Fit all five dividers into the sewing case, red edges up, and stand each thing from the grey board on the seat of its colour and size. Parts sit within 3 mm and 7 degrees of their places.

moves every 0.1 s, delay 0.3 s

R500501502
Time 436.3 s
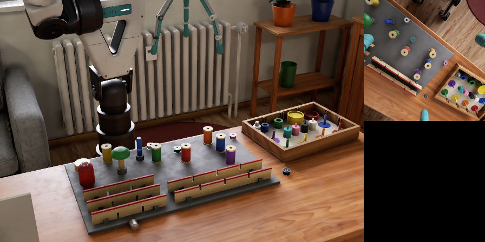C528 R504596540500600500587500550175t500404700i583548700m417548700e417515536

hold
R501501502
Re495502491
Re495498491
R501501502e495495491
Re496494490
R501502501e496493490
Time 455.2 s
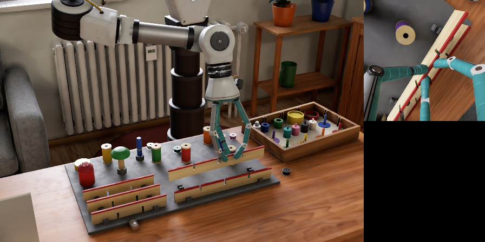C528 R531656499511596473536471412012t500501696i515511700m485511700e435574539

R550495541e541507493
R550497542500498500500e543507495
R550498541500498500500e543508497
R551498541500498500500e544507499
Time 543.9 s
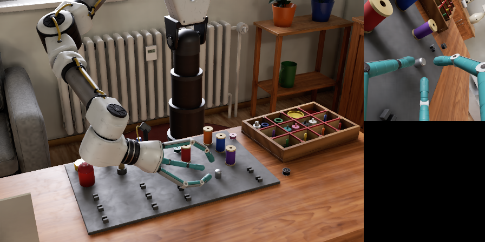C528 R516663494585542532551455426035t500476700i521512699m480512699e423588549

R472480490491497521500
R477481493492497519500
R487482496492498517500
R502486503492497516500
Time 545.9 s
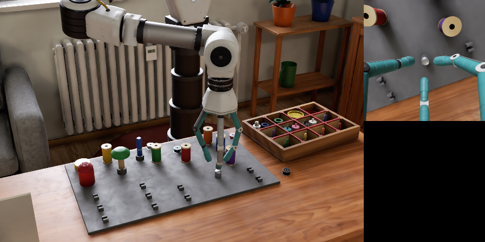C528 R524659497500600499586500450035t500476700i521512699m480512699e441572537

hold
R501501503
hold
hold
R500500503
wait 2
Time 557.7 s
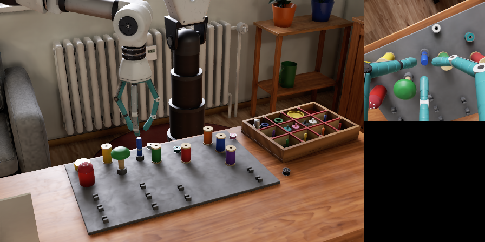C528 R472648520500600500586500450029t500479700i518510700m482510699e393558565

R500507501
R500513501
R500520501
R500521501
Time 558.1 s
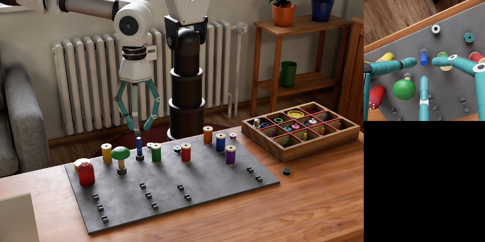C528 R472648520500600500586500450029t500479700i518510700m482510699e393558565

R500520502
R501515502
R501509502
hold
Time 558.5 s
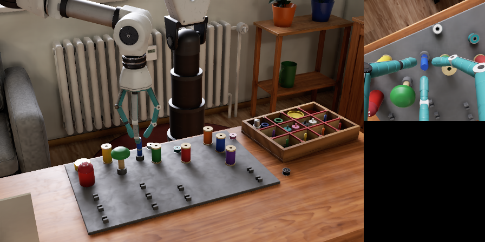C528 R472653520500600500586500450029t500479700i518510700m482510699e394559565

hold
hold
Rt500503500i497498500m502499500
Rt500505500i495497500m507496500
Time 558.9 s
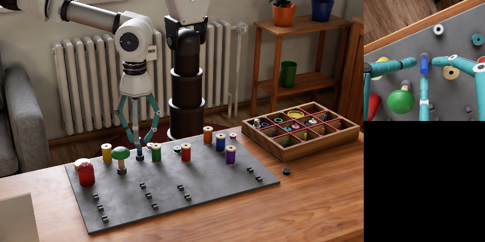C528 R472657520500600500586500450029t500479700i518510700m482510699e394560564

Rt500505500i495497500m509495500
Rt500505500i495497500m504498500
Rt500505500i496498500m503499500
Rt500504499i494497498m505497499
Rt500506497i491495496m509495497
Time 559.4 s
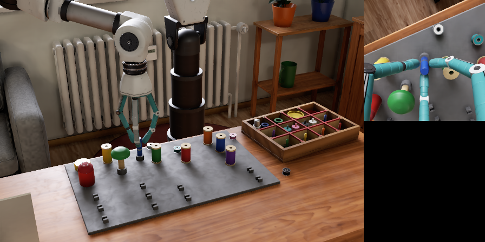C528 R472657520500600500586500450015t500485700i513507700m489506699e394560564

Rt500505498i493495497m507496497
R501499502
R501491502
R501482502
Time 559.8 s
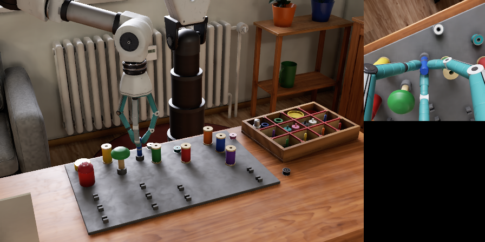C528 R472657520500600500586500450010t500488699i510506699m490505699e394560564

R503471503i493497497
R508466505t500505498
R523466511m507496497
R538471517i493496497e517499481
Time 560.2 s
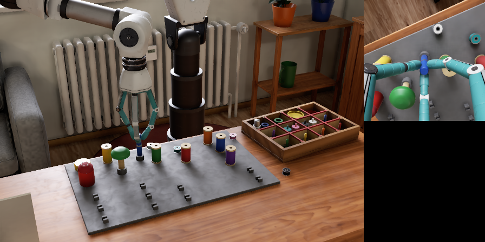C528 R472655520500600500586500450010t500488699i510505699m491505699e394560565

R552481523m508496497
R558489525
R560496528
R560499527
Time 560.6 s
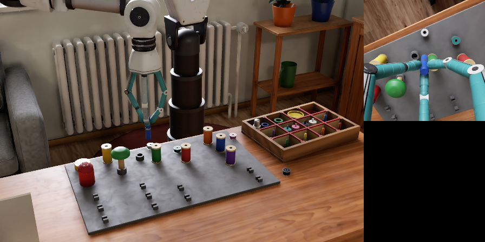C528 R480642524500600500586500450010t500488699i510506699m491505699e396558562

R560501528
R561501528
R560500528e548512476
R560500527500500499500e550509479
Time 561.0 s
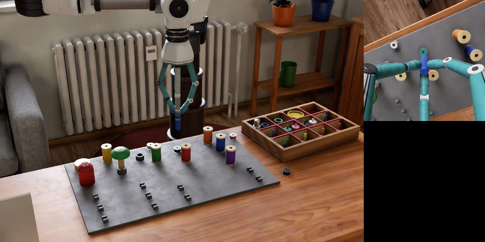C528 R501640532499600500586500450010t500488698i510506699m491505699e410562550

R560500527
R560501527
R560500527
R560500527
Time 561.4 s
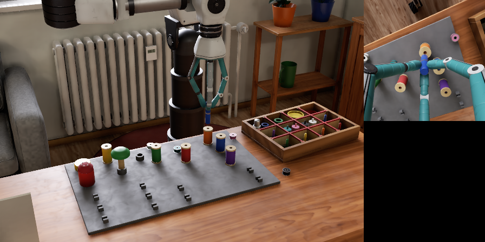C528 R522640541500600500586500450010t500488698i510506699m491505699e430566539

R560502527e553506494
R559505527e553507498
R554511525
R546517522
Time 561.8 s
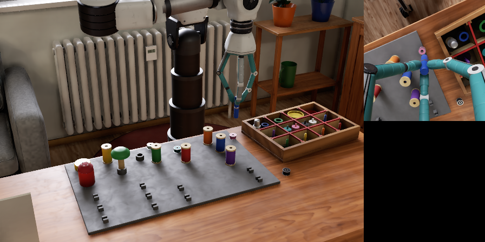C528 R543640550500600500586500450010t500488698i510506699m491505699e453570534

R531521515
R516521508
R505515503
hold
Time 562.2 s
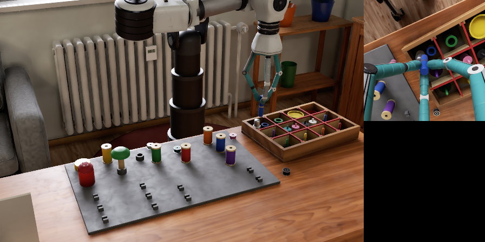C528 R562645557499600500586500450010t500488698i510506699m491505699e474573534

hold
Rt500505499i493495498m508495497
hold
hold
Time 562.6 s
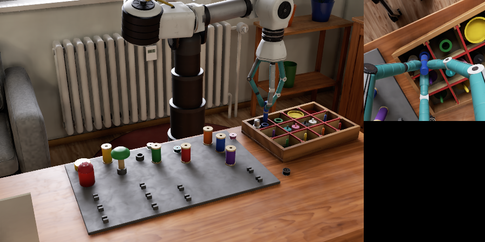C528 R564649558500600500586500450010t500488698i510506699m491505699e478576535

hold
R500501502
hold
hold
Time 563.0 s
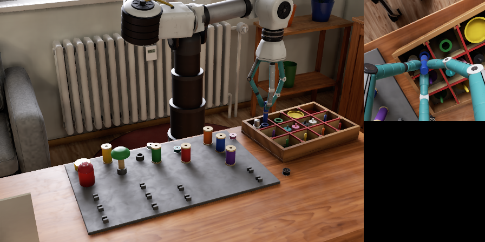C528 R564649558500600500586500450010t500488699i511505699m491505699e478576535

R501502502
R501504502
R501505501501500501500
R501506501
R501507501
R501507502
R501507502
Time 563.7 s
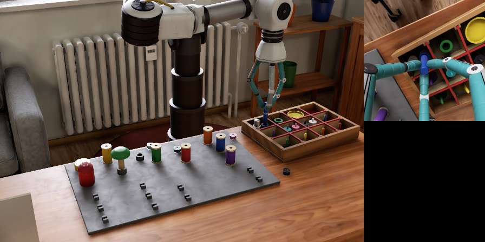C528 R564650558500600500586500450010t500488699i511505699m491505699e478577535

R501507502
R500507502
R500507502
R500507501
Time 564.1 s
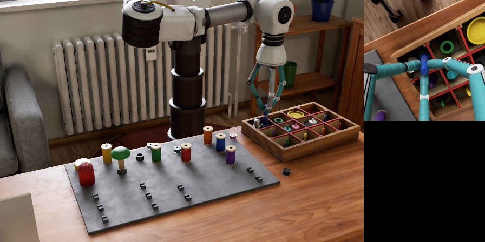C528 R564652558499600501586501450010t500488699i511505699m491505699e478578535

R500507501
R500507502
R500507502i492497497m507494497
R501506502
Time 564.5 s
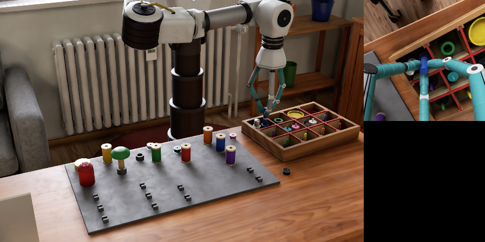C528 R564654558500600501586501450010t500488699i511505699m491505699e478579536

hold
hold
hold
Rt500504499i495497499m506497498
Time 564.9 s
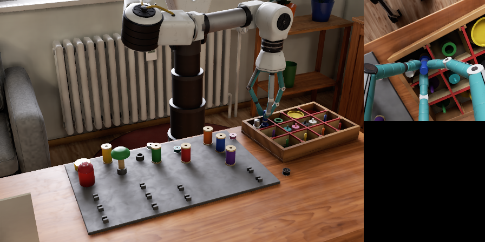C528 R564657558499600501586501450010t500488699i510505699m490504699e478581536

Rt500501499i498499499m502499499
Rt500499500i501500500m499500500
Rt500499500i501501500m499500500
Rt500498500i502501500m498501500
Rt500497500i502501500m498501500
Rt500497500i503502500m496502500
Rt500497500i503502500m497503500
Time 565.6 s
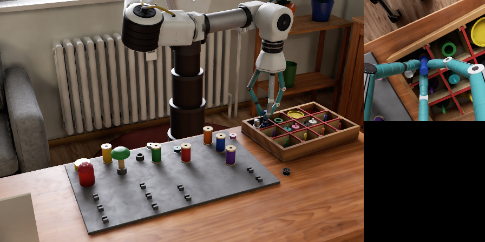C528 R565657558499600501586501450012t500487699i511506699m489505699e478581536

hold
hold
hold
hold
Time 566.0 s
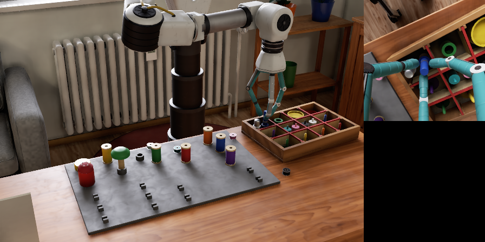C528 R564657558499600501586501450020t500483699i515508699m485507699e478581536

R500492502t500497500i503502500m497502500
R499483501500499500500
R496475500500495500500
R491476498500490500500
R483485495500485500500e474486494
R475497492500482500500e464490495
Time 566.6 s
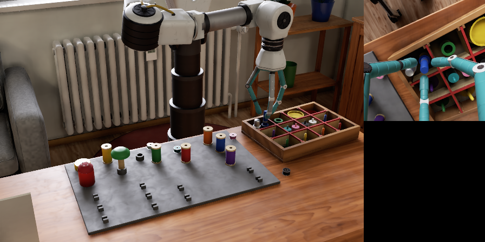C528 R564655558500600501587501450028t500479699i518510699m483510699e478580536

R470508490500479500500
R469513489499479500500
R469516490499478500500
R470517490500478500500
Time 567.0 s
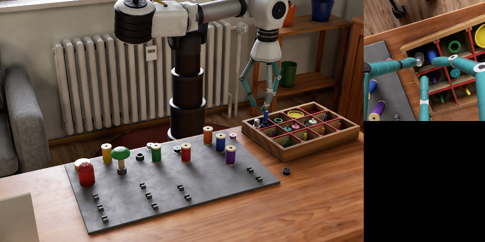C528 R559649556500600501593500464029t500479699i518510699m482510699e472575534

R471518490500478501500
R473520491500479501500
R479521494499482500500
R486520496499485500500
